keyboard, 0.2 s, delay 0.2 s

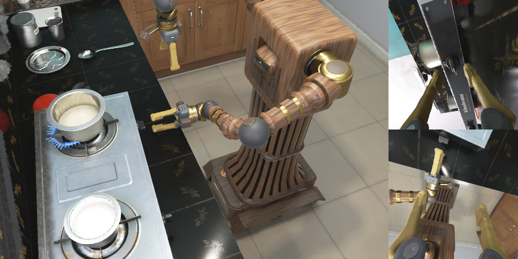R -84 760 961, 0 100 0, -37 0 93, 100. L -139 974 851, -95 0 -30, 0 100 0, 45. Camera 1049, 0 77 64, 100 0 0

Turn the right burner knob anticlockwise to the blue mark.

L> a17 r1 s4
